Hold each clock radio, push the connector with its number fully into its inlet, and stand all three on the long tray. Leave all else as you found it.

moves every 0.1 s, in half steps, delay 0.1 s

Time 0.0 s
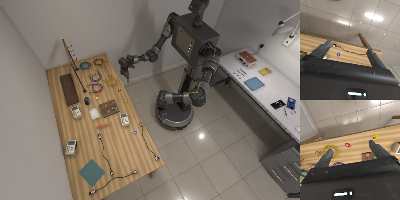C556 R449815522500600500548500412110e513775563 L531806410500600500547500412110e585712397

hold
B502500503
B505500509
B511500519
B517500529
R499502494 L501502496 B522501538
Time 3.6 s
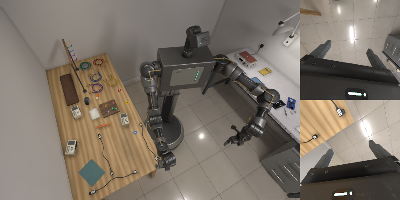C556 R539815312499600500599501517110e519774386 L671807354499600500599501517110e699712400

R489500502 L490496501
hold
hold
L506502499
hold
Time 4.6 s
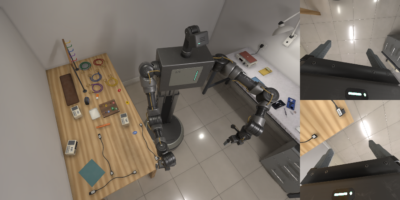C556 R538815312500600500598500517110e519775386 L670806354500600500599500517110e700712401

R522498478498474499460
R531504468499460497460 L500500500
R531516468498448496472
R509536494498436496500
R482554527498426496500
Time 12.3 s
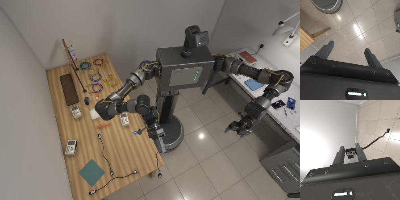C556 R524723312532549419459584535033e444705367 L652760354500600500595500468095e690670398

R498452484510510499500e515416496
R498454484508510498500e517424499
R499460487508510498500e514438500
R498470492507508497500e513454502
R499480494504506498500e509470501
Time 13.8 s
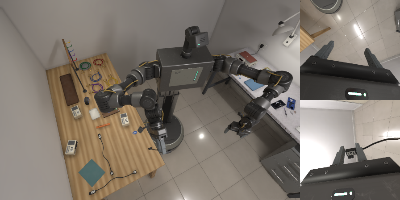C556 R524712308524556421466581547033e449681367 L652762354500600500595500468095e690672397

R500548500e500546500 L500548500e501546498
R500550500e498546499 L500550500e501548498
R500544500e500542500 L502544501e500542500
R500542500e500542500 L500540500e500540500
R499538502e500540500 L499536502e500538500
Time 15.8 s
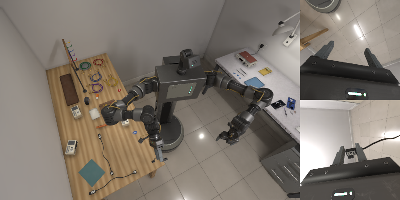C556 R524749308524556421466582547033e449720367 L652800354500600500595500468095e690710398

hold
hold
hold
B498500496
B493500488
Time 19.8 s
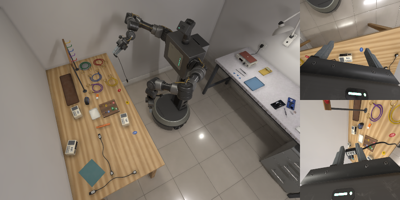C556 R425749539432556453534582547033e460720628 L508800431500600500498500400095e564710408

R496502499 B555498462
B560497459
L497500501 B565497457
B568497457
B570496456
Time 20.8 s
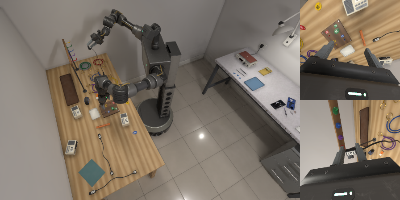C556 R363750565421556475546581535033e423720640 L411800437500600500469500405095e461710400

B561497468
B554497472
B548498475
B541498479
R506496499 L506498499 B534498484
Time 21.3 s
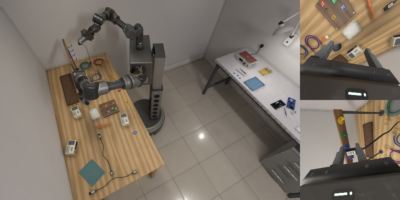C556 R339750580419556484550581529033e407720649 L372800448500600500458500409095e414710405

L507498497 B526499487
B517499493
L504498498 B508499497
hold
hold
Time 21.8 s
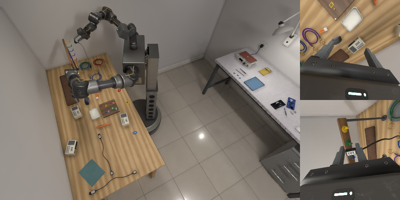C556 R330750585418556487551581528033e400720651 L359800451500600500456500410095e397711408

hold
hold
R496502499
hold
hold
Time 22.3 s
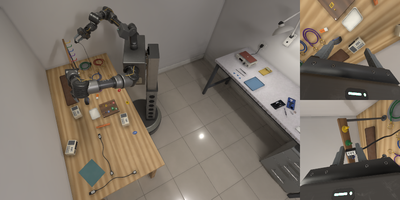C556 R331750585418556487551581527033e400720651 L359800452500600500455500411095e397711408

hold
hold
B500500500
hold
hold
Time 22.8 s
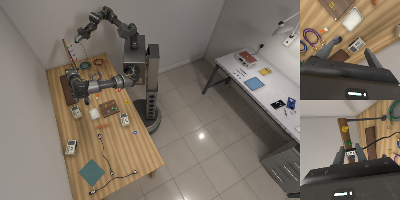C556 R331750585418556487551581527033e400720651 L360800452500600500455500411095e397711408

hold
hold
hold
hold
hold
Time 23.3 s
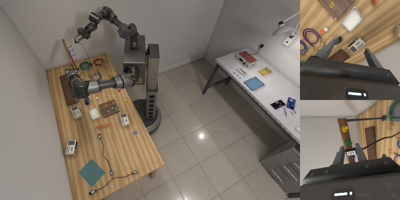C556 R331750585418556487551581527033e400720651 L360800452500600500455500411095e397711408

hold
hold
hold
hold
hold
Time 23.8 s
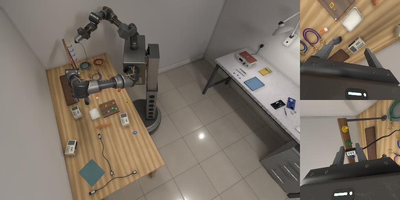C556 R331750585418556487551581527033e400720651 L360800452500600500455500411095e397711408

hold
hold
hold
hold
hold
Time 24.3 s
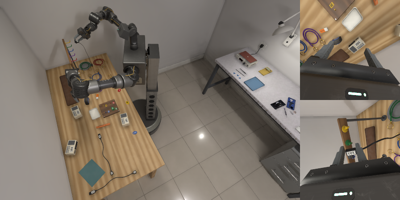C556 R331750585418556487551581527033e400720651 L360800452500600500455500411095e397711408

hold
hold
hold
hold
hold
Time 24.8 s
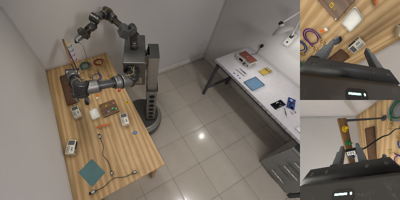C556 R331750585418556487551581527033e400720651 L360800452500600500455500411095e397711408

hold
hold
hold
hold
hold
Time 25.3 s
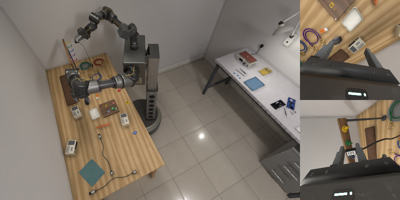C556 R331750585418556487551581527033e400720651 L360800452500600500455500411095e397711408

hold
hold
hold
hold
hold
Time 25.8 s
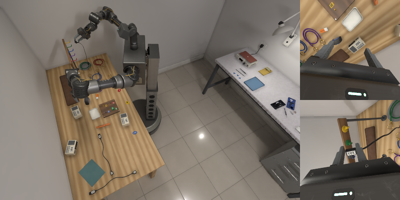C556 R331750585418556487551581527033e400720651 L360800452500600500455500411095e397711408

hold
hold
hold
hold
hold
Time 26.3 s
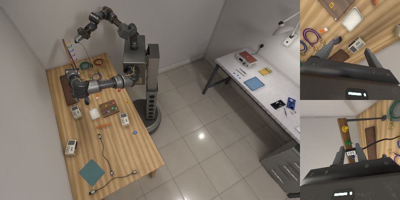C556 R331750585418556487551581527033e400720651 L360800452500600500455500411095e397711408

hold
hold
hold
hold
hold
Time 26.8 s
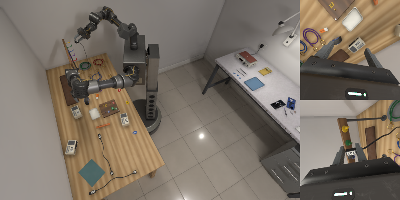C556 R331750585418556487551581527033e400720651 L360800452500600500455500411095e397711408

hold
hold
hold
hold
hold
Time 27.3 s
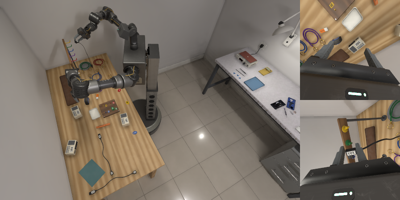C556 R331750585418556487551581527033e400720651 L360800452500600500455500411095e397711408

hold
hold
hold
L493508488498506499500
L484520473495512497500
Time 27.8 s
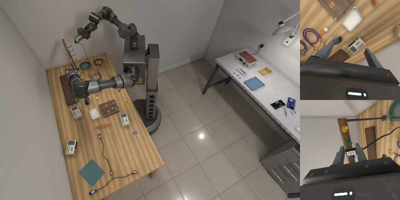C556 R331750585418556487551581527033e400720651 L359800452500600500455500411095e397711408

L472534452492518494500
L462546434490526493500
L456556418487532491500
L453562404484536492500e476528525
L456564396484538492500
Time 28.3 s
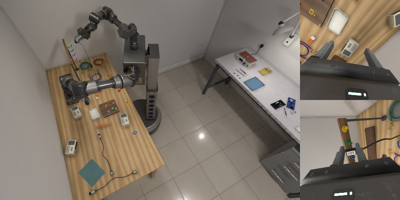C556 R331750585418556487551581527033e400720651 L350812435506599490435496424095e393716411

L461560390484540492500e478552514
L468558385482540491500e485562504
L476558381482540491500e491562499
L484556376482540491500e497566491
L490550378482540491500e501564484
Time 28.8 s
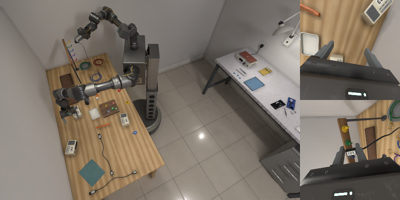C556 R331750585418556487551581527033e400720651 L341828405508596473412494453095e388730414

L497546375482540491500e507562478
Re500500500 L504542375484538492500e516560469
L506536386486534493500e519554472
L507530399486530493500e519546479
L507526425489524495500e515542481
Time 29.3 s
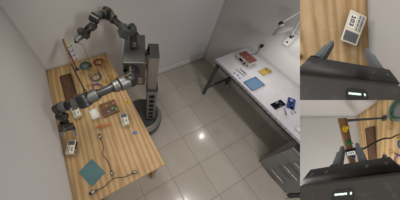C556 R331749585418556487551581527033e400720651 L341839373505591458401499486095e390746409

L502516446492518497500e516528484
L501508469
L501504491497502501500
hold
hold
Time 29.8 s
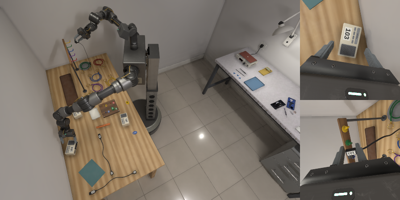C556 R331750585418556487551581527033e400720651 L341843364502588453400500497095e393753407

hold
hold
hold
hold
hold
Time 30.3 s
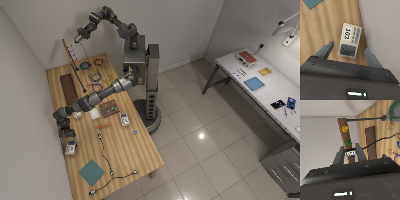C556 R331750585418556487551581527033e400720651 L341843364502588453400500496095e393753407

hold
hold
hold
hold
hold
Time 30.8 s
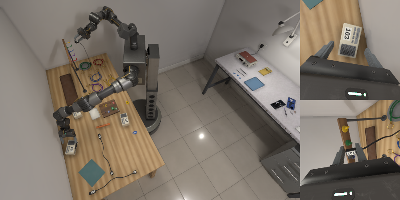C556 R331750585418556487551581527033e400720651 L341843364502588453400500496095e393753407

hold
hold
hold
hold
hold
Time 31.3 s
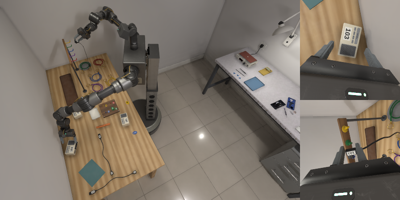C556 R331750585418556487551581527033e400720651 L341843364502588453400500496095e393753407

hold
hold
hold
hold
hold
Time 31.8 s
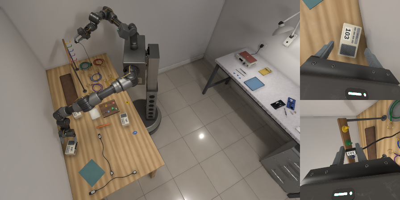C556 R331750585418556487551581527033e400720651 L341843364502588453400500496095e393753407

hold
hold
hold
hold
hold
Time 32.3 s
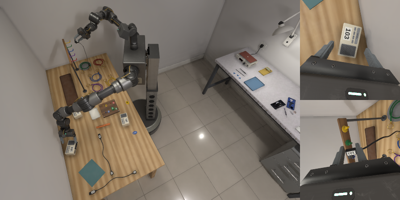C556 R331750585418556487551581527033e400720651 L341843364502588453400500496095e393753407

hold
hold
hold
hold
hold
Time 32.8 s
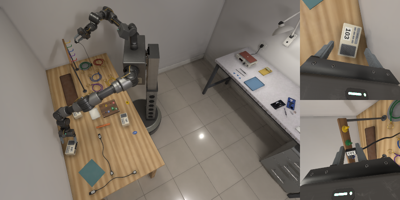C556 R331750585418556487551581527033e400720651 L341843364502588453400500496095e393753407

hold
hold
hold
hold
hold
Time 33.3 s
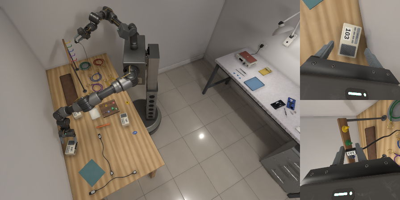C556 R331750585418556487551581527033e400720651 L341843364502588453400500496095e393753407

hold
hold
hold
hold
hold
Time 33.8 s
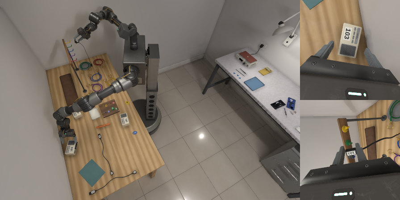C556 R331750585418556487551581527033e400720651 L341843364502588453400500496095e393753407

hold
hold
hold
hold
hold
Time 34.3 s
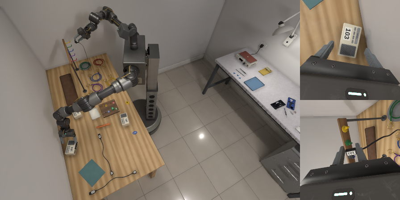C556 R331750585418556487551581527033e400720651 L341843364502588453400500496095e393753407

hold
hold
hold
hold
hold
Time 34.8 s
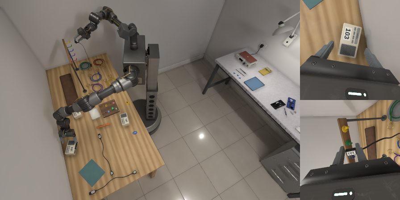C556 R331750585418556487551581527033e400720651 L341843364502588453400500496095e393753407

hold
hold
hold
L500508500
L500518500
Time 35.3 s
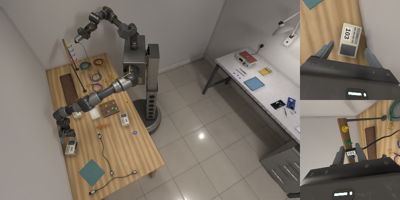C556 R331750585418556487551581527033e400720651 L341843364502588453400500496095e393753407

L502530501
L502538501
L502544501
L502544501
L499536502
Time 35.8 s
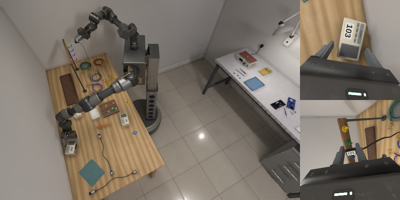C556 R331750585418556487551581527033e400720651 L342852364502588453400500496095e392760410

L500526500
L500516500
L501508498
L500504500
hold
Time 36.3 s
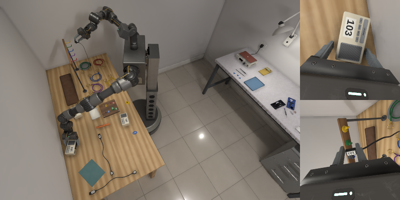C556 R331750585418556487551581527033e400720651 L342858364502588453400500496095e391767415

hold
hold
hold
hold
hold
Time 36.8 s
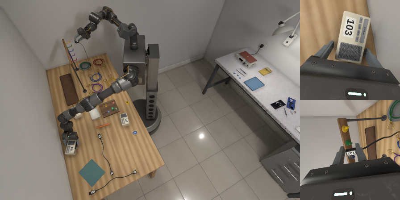C556 R331750585418556487551581527033e400720651 L342858364502588453400500496095e391768416

hold
hold
hold
hold
hold
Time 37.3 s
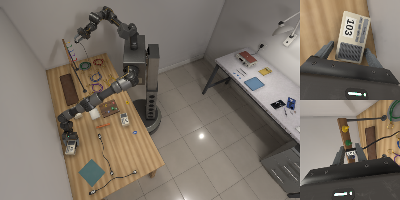C556 R331750585418556487551581527033e400720651 L342858364502588453400500496095e391768416

hold
hold
hold
hold
hold
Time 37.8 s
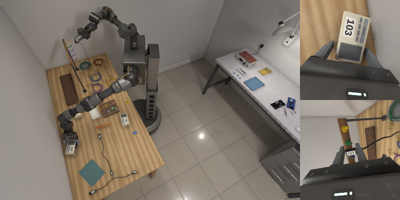C556 R331750585418556487551581527033e400720651 L342858364502588453400500496095e391768416

hold
hold
hold
hold
L500498500500502500460
L500498500500502500460
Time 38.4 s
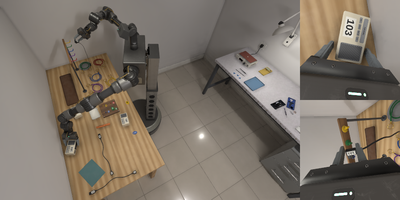C556 R331750585418556487551581527033e400720651 L342858364502588453400500496095e391768416

L500500500500500500460
L500500500500500500460
L500500500500500500460
L500500500500500500490
L500496500500500500490
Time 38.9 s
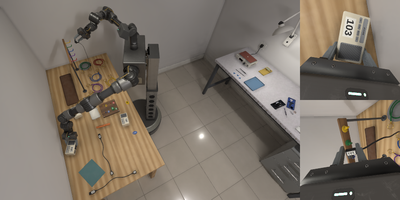C556 R331750585418556487551581527033e400720651 L342858364501588453400500497070e391767415

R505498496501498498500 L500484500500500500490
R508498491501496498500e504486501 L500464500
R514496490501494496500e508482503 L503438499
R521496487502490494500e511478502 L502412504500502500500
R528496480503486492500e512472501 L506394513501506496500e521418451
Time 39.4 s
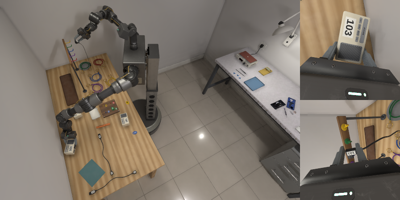C556 R332749583419557485552580529033e401718651 L342851364501588453400500497070e392760409

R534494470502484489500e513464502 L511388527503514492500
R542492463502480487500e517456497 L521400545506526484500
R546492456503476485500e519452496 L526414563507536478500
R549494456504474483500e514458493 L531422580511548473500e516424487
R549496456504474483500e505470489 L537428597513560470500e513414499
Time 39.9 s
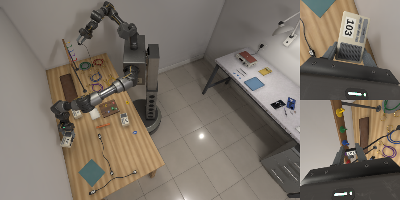C556 R342748575429565474554574540033e405707651 L345825373502590456402510516070e398738398

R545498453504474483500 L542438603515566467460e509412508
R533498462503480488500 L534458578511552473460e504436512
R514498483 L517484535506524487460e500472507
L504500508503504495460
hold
